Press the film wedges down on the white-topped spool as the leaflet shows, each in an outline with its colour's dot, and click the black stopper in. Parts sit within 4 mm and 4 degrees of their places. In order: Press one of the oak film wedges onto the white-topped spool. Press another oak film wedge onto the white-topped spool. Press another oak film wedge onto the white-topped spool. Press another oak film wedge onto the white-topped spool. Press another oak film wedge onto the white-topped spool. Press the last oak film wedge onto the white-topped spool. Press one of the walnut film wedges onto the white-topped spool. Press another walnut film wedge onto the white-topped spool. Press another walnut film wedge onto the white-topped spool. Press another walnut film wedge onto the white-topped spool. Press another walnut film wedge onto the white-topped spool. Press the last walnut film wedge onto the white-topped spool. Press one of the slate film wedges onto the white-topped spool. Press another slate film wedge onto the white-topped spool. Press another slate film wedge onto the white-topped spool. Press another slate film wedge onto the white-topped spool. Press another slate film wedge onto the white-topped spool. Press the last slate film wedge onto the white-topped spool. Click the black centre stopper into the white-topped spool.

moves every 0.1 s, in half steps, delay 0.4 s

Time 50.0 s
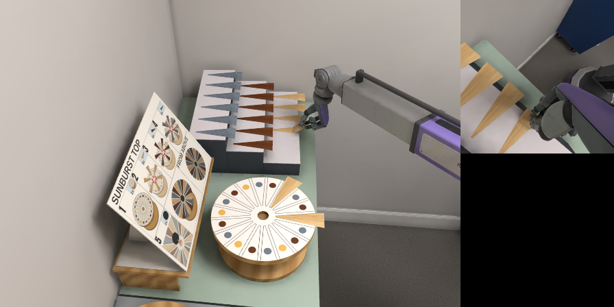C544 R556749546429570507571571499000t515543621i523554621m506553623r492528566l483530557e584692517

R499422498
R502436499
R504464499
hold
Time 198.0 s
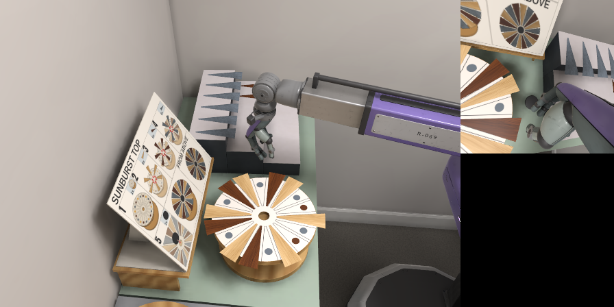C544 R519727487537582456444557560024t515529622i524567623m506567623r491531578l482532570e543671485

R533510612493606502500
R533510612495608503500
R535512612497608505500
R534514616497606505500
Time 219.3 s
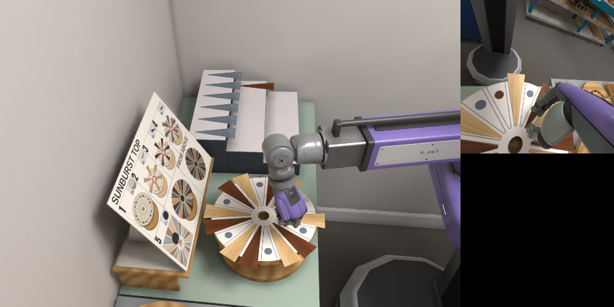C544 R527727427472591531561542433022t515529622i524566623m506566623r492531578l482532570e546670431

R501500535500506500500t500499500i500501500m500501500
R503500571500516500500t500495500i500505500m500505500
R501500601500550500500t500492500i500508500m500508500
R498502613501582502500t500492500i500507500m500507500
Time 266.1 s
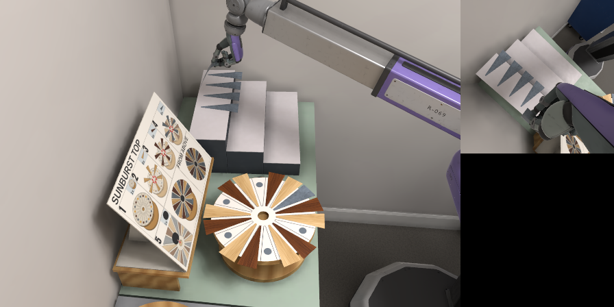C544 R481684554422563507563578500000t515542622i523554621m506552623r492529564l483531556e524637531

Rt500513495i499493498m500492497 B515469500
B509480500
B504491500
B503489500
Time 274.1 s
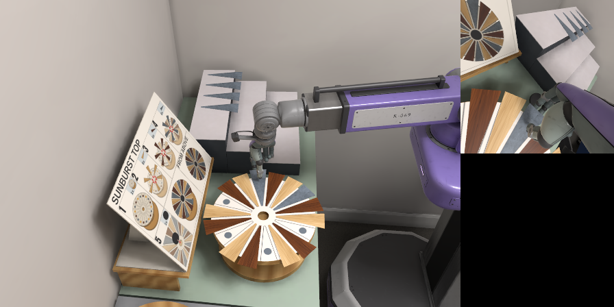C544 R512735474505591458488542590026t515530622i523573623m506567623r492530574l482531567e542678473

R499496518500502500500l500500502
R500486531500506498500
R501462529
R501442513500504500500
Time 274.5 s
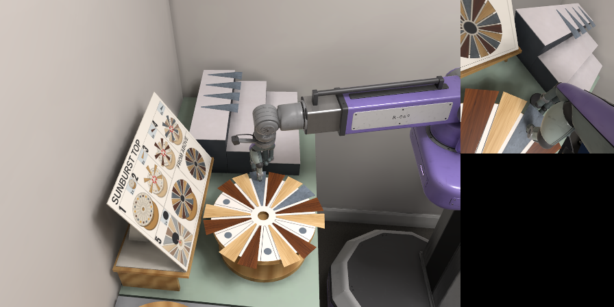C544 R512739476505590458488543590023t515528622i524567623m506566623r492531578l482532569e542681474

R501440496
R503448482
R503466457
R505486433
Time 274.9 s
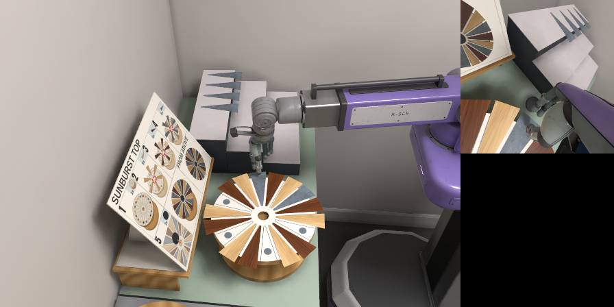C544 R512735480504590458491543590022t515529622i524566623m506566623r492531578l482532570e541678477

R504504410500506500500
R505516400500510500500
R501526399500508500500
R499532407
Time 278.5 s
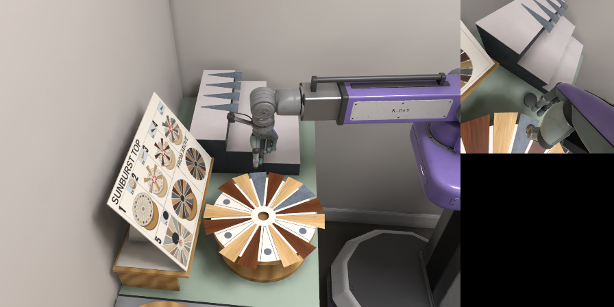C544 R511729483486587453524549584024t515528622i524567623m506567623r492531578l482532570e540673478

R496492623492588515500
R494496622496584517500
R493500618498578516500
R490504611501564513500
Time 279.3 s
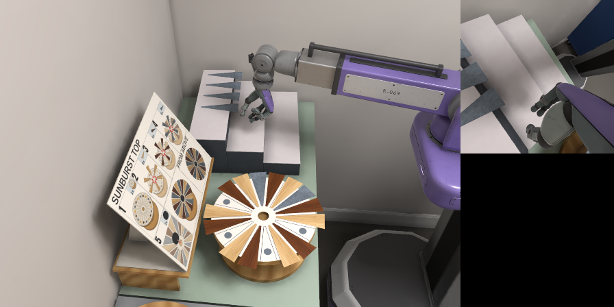C544 R506725533433574493573568511024t515528622i524566623m506567623r492531578l482532570e544670519

R497510520
hold
R500502500
hold
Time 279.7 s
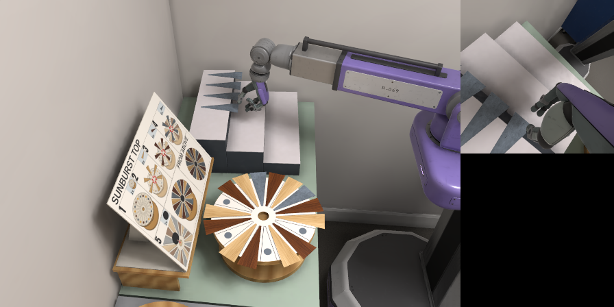C544 R504727550430571506571570498024t515528622i524566623m506567623r492531578l482532570e542673532

hold
R502498500
hold
hold
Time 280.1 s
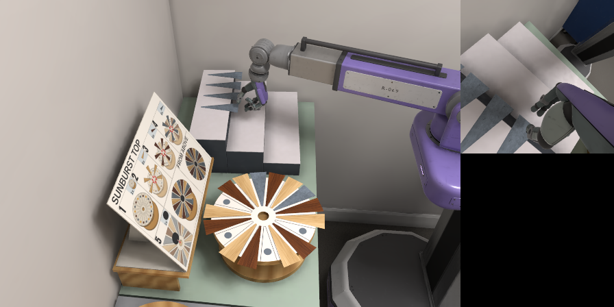C544 R504729551430571506571570499024t515528622i524566623m506567623r492531578l482532570e542674534

R492508500
R481518501t500501500m500499500
R475518502
R474508504t500502500i500497500m500497500
R479496503i500496499m500498499
R485490502t500507498i500493499m500496499r500500498l501500499
R494488500t500503500i500496500m500497500r499500500l500500501
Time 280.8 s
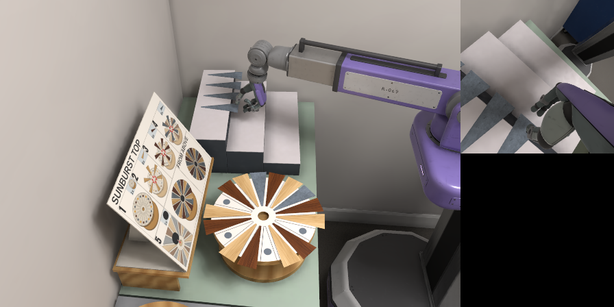C544 R502731551430571506571570499024t515528622i524566623m506567623r492531578l482532570e540675534

R498488501t500499500i500501500m500501500l500500501
R500492500t500504499i500499500m500498499r500500499l501500500
Rt500500501i500499500m500499500r500500499l501501500
Rt500503501i500497500m500496501
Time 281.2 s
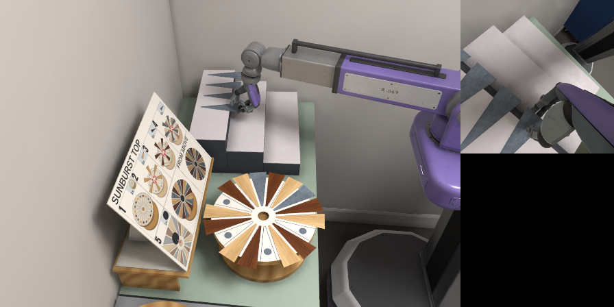C544 R497731552430571506571570499017t515531622i524562623m506564623r492531578l482532570e535676534

Rt500503501i500495499m500497501
Rt500505500m500495500l500500501
Rt500505500i500495499m500494500
Rt500505500i500496499m500494500
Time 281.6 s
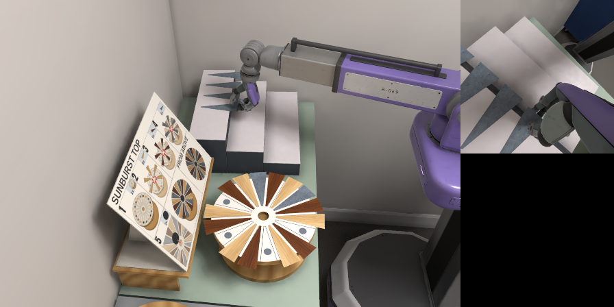C544 R496730552430571506571570499012t515535621i524560622m506562622r491531578l482532570e535675535

Rt500505500i500497499m500495500
Rt500503499i500499500m500499499
Rt501508496i499496499m500497498r500499497l501500498
Rt501513493i498493498m499494496r500499496l502499496
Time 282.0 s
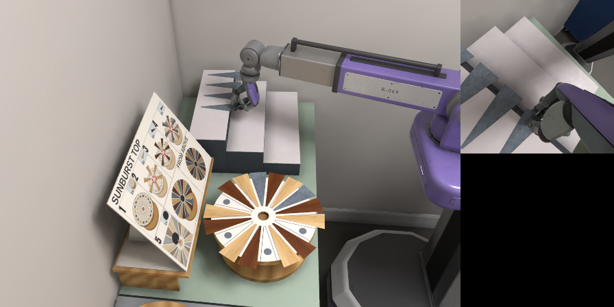C544 R496730552430571506571570499002t515538622i524555621m506556623r491531578l481532570e535675535

Rt501514493r500499496
R502498500t502515494i498493497m499494497r500499496l502500496
Rr500499496l502500496
Rr500499496l501499496
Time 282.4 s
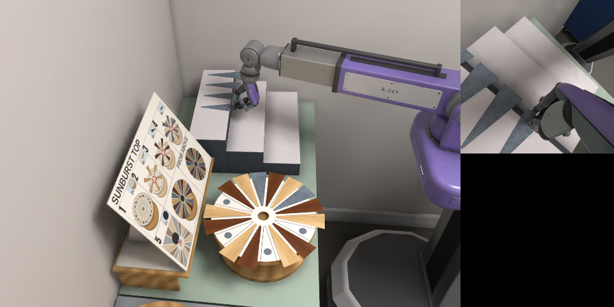C544 R496730552430571506571570499000t515540622i524554621m506553623r491531578l482532570e535675534

Rr500499496l501499496
Rt501514494r500499496l500499496
Rr500499496
R500492500r500499496l500500498
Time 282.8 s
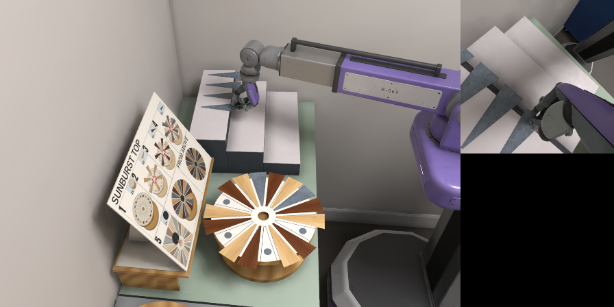C544 R496730552430571506571570499000t515541622i524553621m505552622r491530573l483531564e534675535

R496480501r500500496l501501498
R491464502500500502500
R483450502
R479442503r500500497
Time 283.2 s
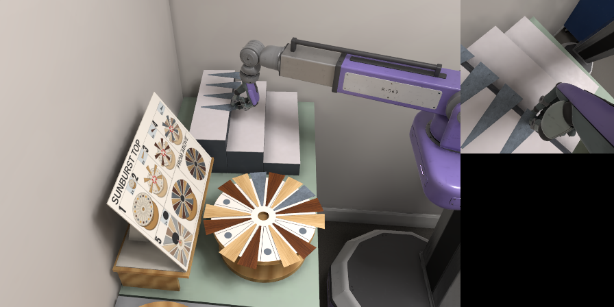C544 R496730552430571506571570499000t515541622i524553620m505552622r492528569l483530559e534675535

R479434503
R481428501
R481430501
R487428501
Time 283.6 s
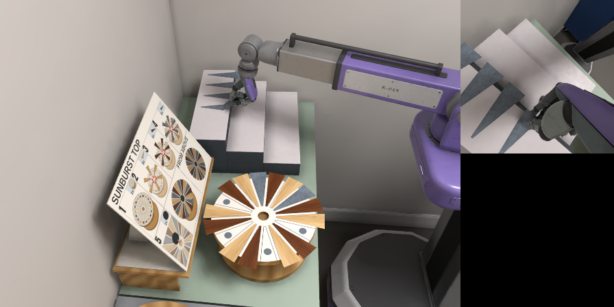C544 R494724552429570506571571499000t515542622i524553620m505552622r492528566l484531557e532670535

R498424501
R504438499
R506466500
hold
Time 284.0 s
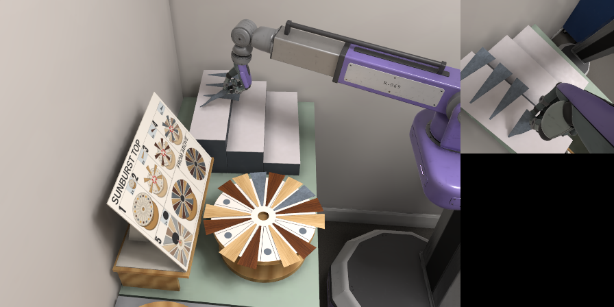C544 R489711552429571506571571499000t515542621i524553620m505553622r492528565l484531556e528659536

hold
hold
hold
R505484472500490498500
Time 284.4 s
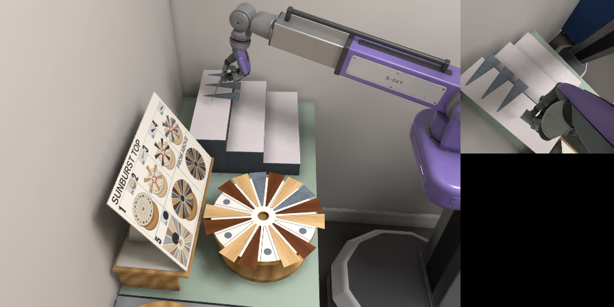C544 R489699552429570506571571499000t515542621i524553620m505553622r492528565l484531556e527649536

R510472438501474496500
R515472403500446494500
R516482382501420490500
R514492372503400486500
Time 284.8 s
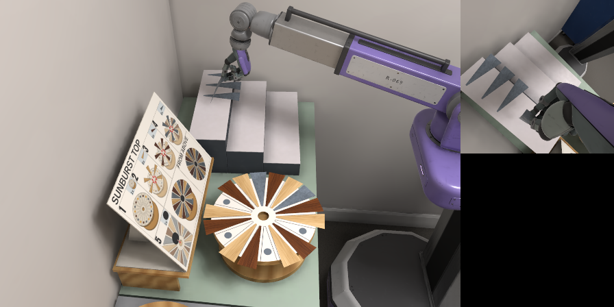C544 R489699552429570506570571499000t515542621i524553620m505553622r492528565l484531556e528649536

R510498371505392487500
R507500374507390489500
R507502376509388490500
R505504375512386493500
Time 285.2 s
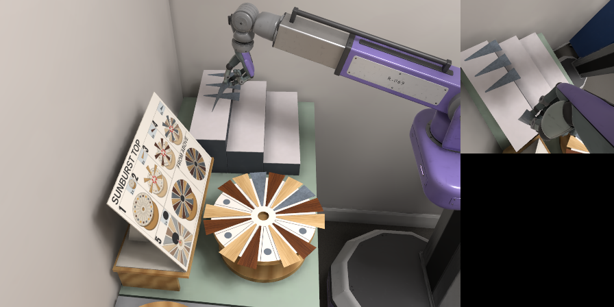C544 R491695535434574484570568523000t515542621i524553620m505553622r492528565l484531556e529645525

R505506375514386495500
R506508371513388497500
R506508370512390501500
R508512364511390505500
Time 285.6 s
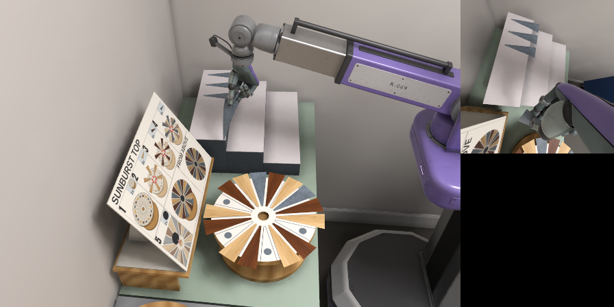C544 R494696508468580449539560570000t515542621i524553620m505553622r492528565l484531556e527644507

R511514360511392507500
R512518363511402507500
R512522371508416508500
R508526395502444507500
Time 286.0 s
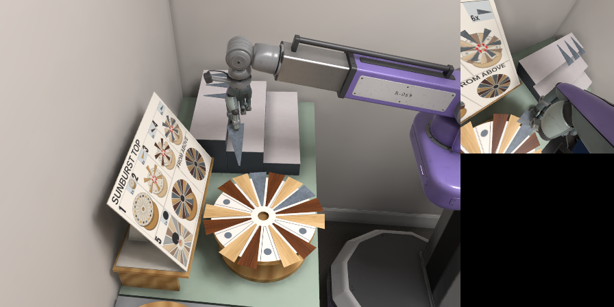C544 R497698482512586450477551583000t515542621i524553620m505553622r492528565l484531556e525646484

R503530422499470504500
R489536464498488501500
R475540500
R464538520
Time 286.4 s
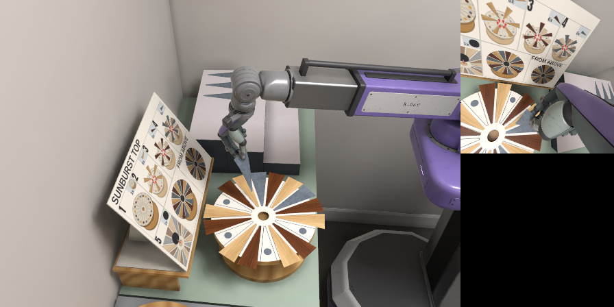C544 R499702455535590474427544552000t515542621i524553620m505553622r492528565l484531556e529649460

R461536525
R461532525
R465532522
R475524516
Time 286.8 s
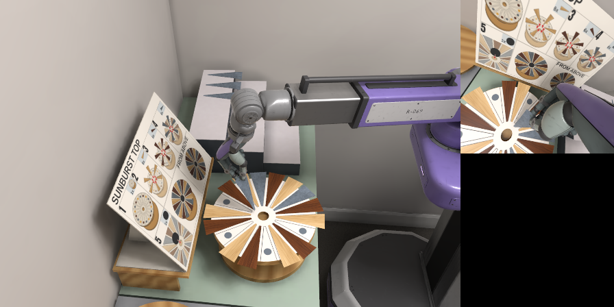C544 R497709445537591480419542541000t515542621i524553620m505553622r492528565l484531556e527655453

R486514513
R496506507
R499502504
hold
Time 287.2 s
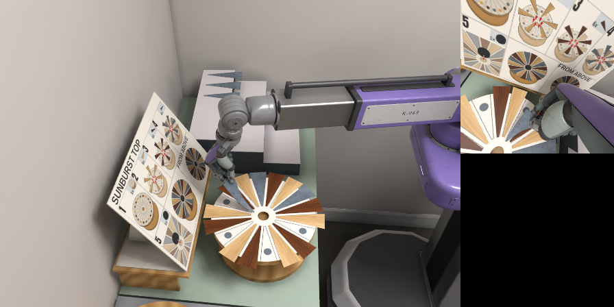C544 R489716449537590479420543541000t515542621i524553620m505553622r492528565l484531556e520661456

hold
hold
hold
hold
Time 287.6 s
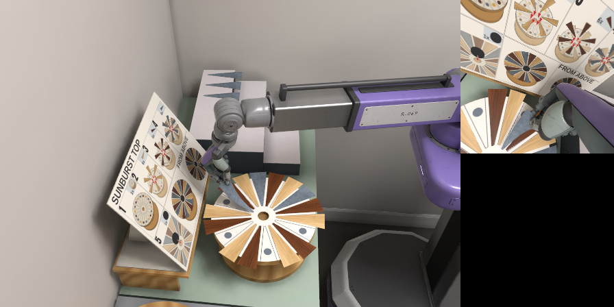C544 R487719451537590479420543541000t515542621i524553620m505553622r492528565l484531556e518664457

R503496505
hold
hold
hold
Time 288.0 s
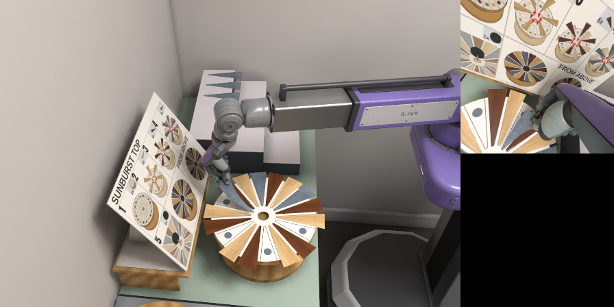C544 R487719451537590479420543541000t515542621i524553620m505553622r492528565l484531556e518664457

R493508504
R483520508502502500500
R481526512
R485526511
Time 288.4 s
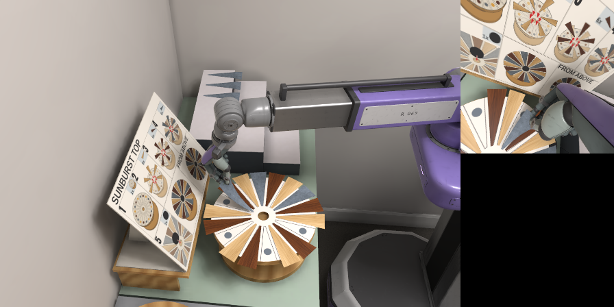C544 R487719451537590479420543541000t515542621i524553620m505553622r492528565l484531556e518663458

R489528510
R490530508
R492532506
R494534507
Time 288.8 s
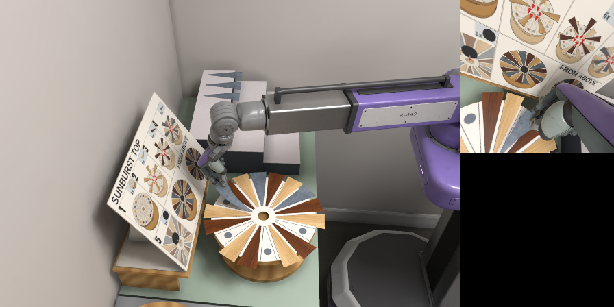C544 R484723453537591479420542543000t515542621i524553620m505553622r492528565l484531556e515666458

R494534507
R492530506
R495520503
R500508502
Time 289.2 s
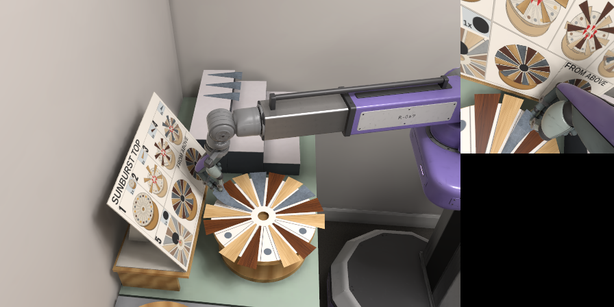C544 R482729454537591479420542543000t515542621i524553620m505553622r492528565l484531556e512672459

hold
hold
Rt501507497i499497499m500496498r500500499
Rt500499500i500499500m500499500r500500499l500500499
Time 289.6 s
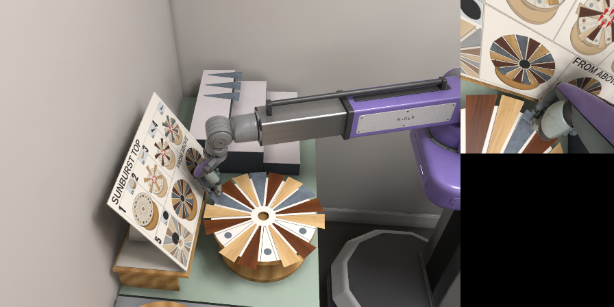C544 R480735455537591479420542543000t515542621i524553620m505553622r492528565l484531556e511677460

Ri500501500m500501500r499500500l499500500
Rr499500500l500500501
Rt500500499i500502500m500501500r501500500l501500501
Rt500499500i500502500m500501500r501500500l501500500
Rt500495500i501506501m500506500l500500501
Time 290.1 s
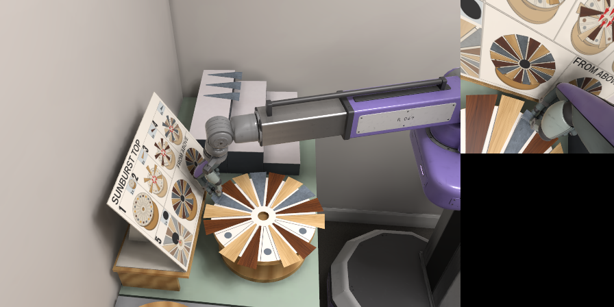C544 R480735455537591480420542543000t515541622i523553621m505553623r492528565l484531556e511677460

Rt500490501i501516502m500511500r499501505l500499505
Rt500491500i502520502r499501506l499500507
Ri500519501m501505500l499501510
Rt500497500i499515500m501501499r500502505
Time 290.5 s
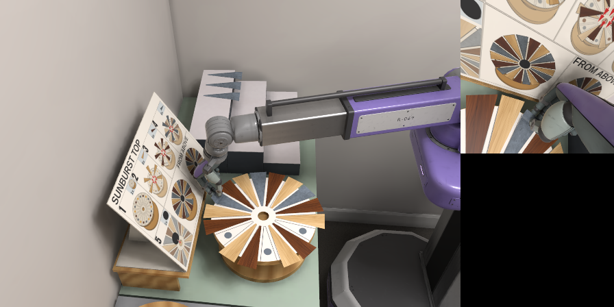C544 R480735455537591479420542543000t515540621i523555620m505555623r492528565l483531556e511677460

Ri499500500r500502505
R504504501509500515500i500493500m501501500r500501503
R509516498523500541500t501500500i500491500r500501503l500501502
R511518497525500548500i500494500l500501502
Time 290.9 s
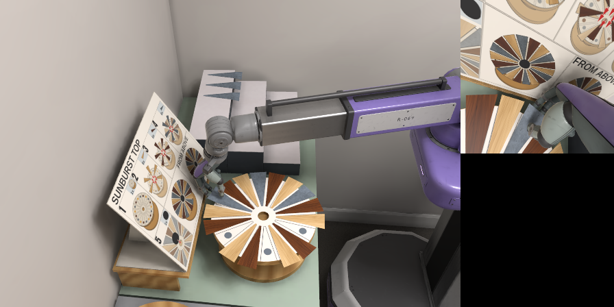C544 R480735455537591479420542543025t514531622i525575623m505566623r492529571l482531563e511677460

R509510498515498531500m500502500l500501503
R495500505i500502500m500501500
R476494514i500499500
R471482517i500497500m500499500
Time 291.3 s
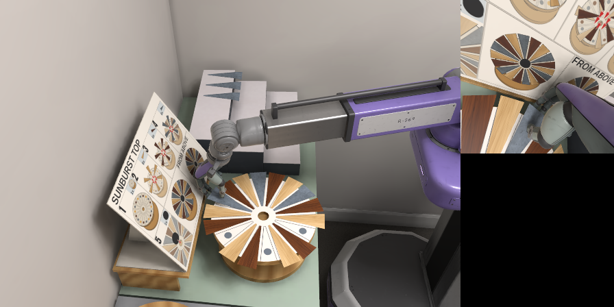C544 R480737455526595486416530545025t515529622i524573623m507566622r492531576l482532568e517680457

R483466510502502500500i500498500
R500454502i500498500
R511450497
R528458488t500506498m499498499r500499499l501500500
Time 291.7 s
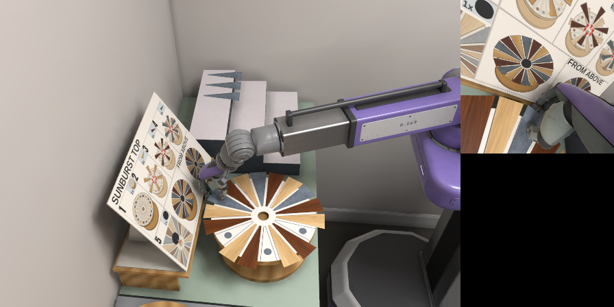C544 R479737455513599492413516546026t515529622i524571623m507567623r492532578l482533570e523682455

R552476476t500499500i500501500m499500500r499500500l500500501
R569494466492500483500t500498500i500498500
R580506463478500457500t500502500i499500500m500499500r500500499l501500500
R581516457473500452500t501510498i499497500m500496499r500499496l501499497
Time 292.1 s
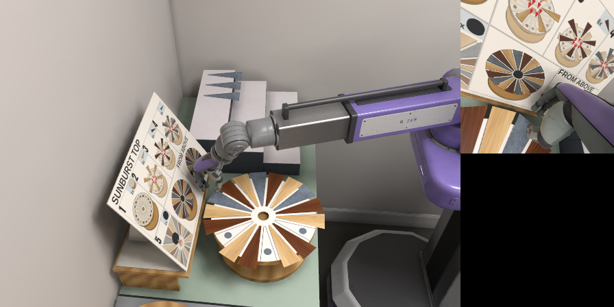C544 R477730456513599493413515547023t515529622i524568623m507566623r492532578l482533570e521676455

R580524452483500471500t501514496i499495499m500493498l502499496
R569532456t500495501i501499500m500502501r500500501l500500501
R548538465499498498500
R526530480
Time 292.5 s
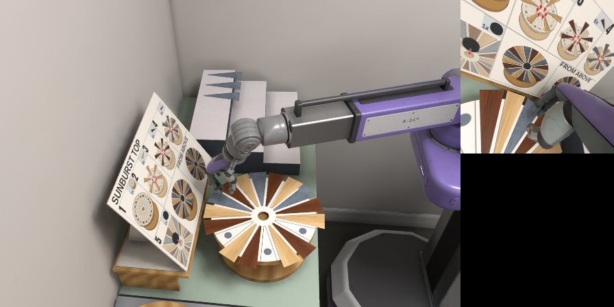C544 R489728450525596487416528546022t515530621i524567623m506566622r491532578l482532570e527672452

R510516492
R492498508
R469486523m501501500
R462486527i500502501m501502500
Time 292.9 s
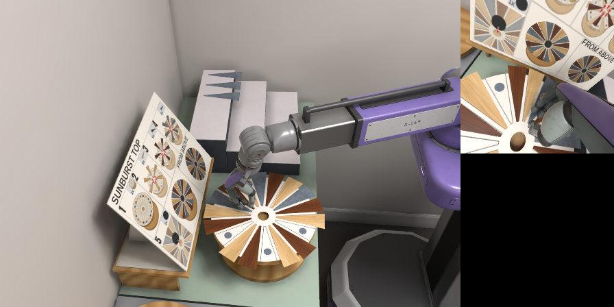C544 R503734441536591481420541543017t516533621i524565622m506565623r491531578l482532569e533676448

R479502519
R496514507
R501510502
R493498511
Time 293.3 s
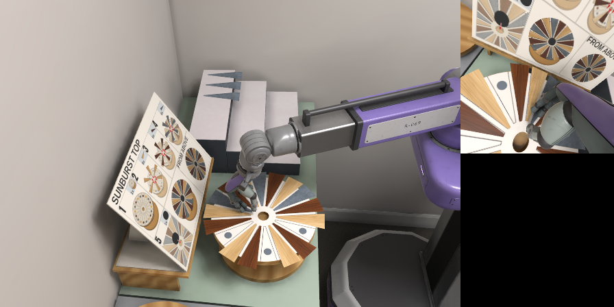C544 R501735441537591481420542543022t515529622i524565622m506566623r491531579l482532570e532677449

R475488525i500502500m500500501
R470488529i500503500
R483502518i500501500
R497514505
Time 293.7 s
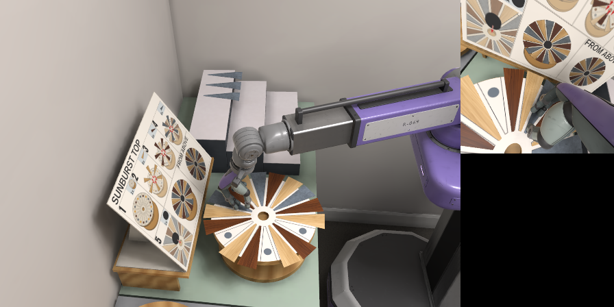C544 R498735443537591480420542543021t515529622i524564623m507566622r491531579l482532570e529678451

hold
R494498507
R478486515
R471488517m500502500
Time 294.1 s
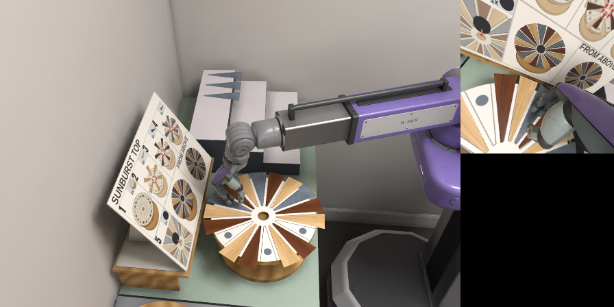C544 R494735447537591480420542543023t515529622i524567623m507566623r491531579l482532570e524677454

R482504512
R497514505
hold
R504504501
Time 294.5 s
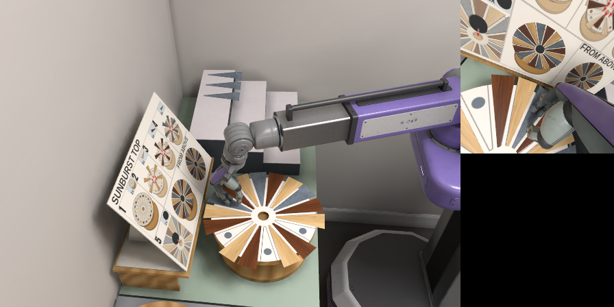C544 R492735449537591481420542543022t515529622i524566623m507566623r491531579l482532570e522677455

hold
hold
R507488529499508498500i500503500
R513474561499520496500i500504500m500502501
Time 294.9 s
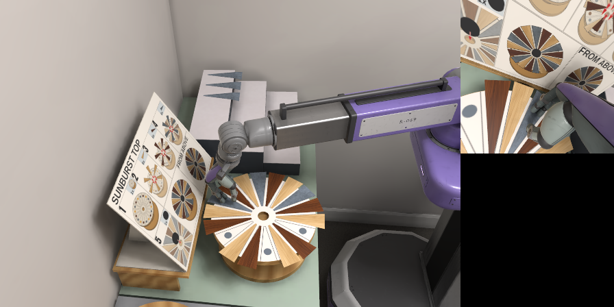C544 R489735450537591480420541543021t515529622i523564623m507566622r491531579l482532570e519678456

R518464600495546495500i500502500
R522468623493572494500
R525476638489590493500i500499500
R528480641489598493500m500499499
R528484641487604495500
